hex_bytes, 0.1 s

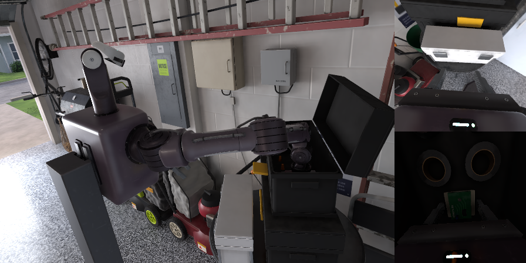R 317 677 818, 0 100 0, 98 0 -19, 78. L -135 633 1045, 63 77 -14, -22 0 -97, 68. Camera 1749, -5 38 92, 99 12 0

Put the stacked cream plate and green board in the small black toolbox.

80080080080080080032D7FE7FE7FE80080080061B
